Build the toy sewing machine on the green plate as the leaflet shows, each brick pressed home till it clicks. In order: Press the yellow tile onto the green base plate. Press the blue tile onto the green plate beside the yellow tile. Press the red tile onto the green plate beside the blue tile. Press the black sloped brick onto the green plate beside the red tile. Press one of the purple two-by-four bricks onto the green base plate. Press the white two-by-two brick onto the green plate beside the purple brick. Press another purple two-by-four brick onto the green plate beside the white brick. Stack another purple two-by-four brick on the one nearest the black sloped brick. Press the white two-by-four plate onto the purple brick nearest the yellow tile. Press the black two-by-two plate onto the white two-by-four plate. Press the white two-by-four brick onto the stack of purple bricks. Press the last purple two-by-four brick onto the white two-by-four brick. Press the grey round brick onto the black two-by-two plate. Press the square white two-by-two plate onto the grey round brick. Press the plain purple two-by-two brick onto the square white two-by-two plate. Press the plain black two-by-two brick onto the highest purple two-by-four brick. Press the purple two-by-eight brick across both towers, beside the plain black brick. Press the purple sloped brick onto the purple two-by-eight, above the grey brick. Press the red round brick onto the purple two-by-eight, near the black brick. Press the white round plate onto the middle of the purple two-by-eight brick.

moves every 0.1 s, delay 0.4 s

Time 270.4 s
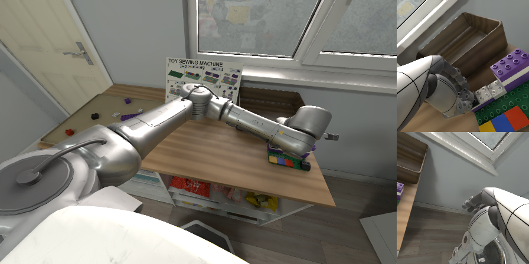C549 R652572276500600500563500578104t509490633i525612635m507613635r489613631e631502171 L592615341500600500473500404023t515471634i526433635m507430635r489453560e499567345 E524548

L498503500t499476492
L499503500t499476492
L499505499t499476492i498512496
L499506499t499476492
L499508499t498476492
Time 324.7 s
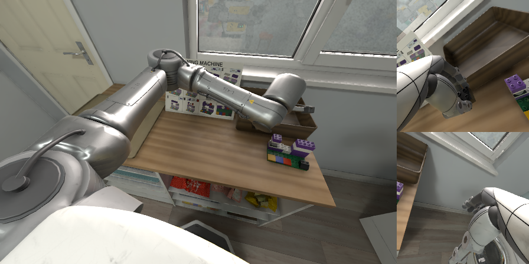C549 R652572276500600500563500578104t509490633i525612635m507613635r489613631e631501171 L569598349499600500480500402025t515470634i526429636m507429635r489454560e477545356 E524548

L553499484500504498500t504465486e544500473
L552499485501504498500t504465486e543501470
Re503504501 L547501486t504465486e541503468
L541503487t504465486e537504468
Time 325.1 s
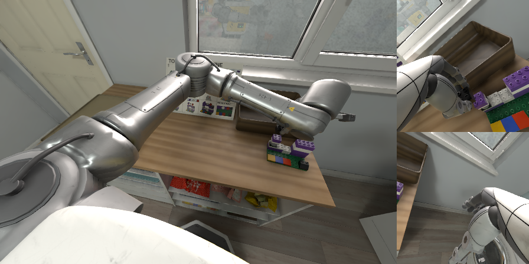C549 R652572276500600500563500578104t509490633i525612635m507613635r489613631e631501171 L592598342498600500474499403025t515470634i526429636m507429635r489454560e498546348 E524548

L532508490t504465486e529505473
L523511494t504465486e521502479
L512511497t504465486e512500487
L505508499t504465486e506500494
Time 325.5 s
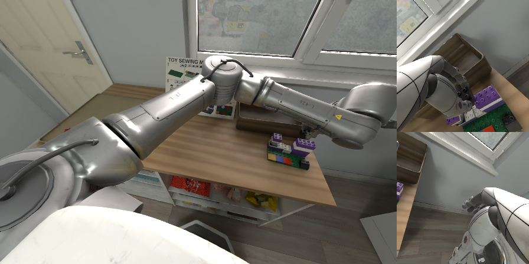C549 R652571276500600500563500578104t509490633i525612635m507613635r489613631e631502171 L613598335499600500470500405025t515470634i526429636m507429635r489454560e516544335 E524548

L500505501500500499500t504465486e502500498
Lt504465486
L498499500t504465486
Lt504465486
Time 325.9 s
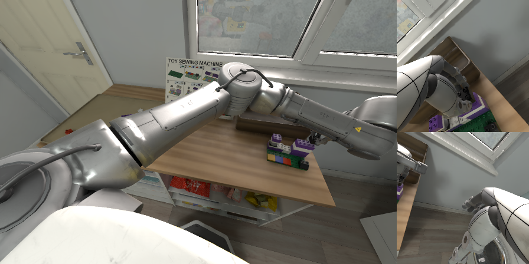C549 R652572276500600500563500578104t509490633i525612635m507613635r489613631e631502171 L622603333499600500470500405025t515470634i526429636m507429635r489454560e526545326 E524548

Lt504465486
Lt504465486
Lt504465486
Lt504465486
L498499500t504465486
L497499500t504465486
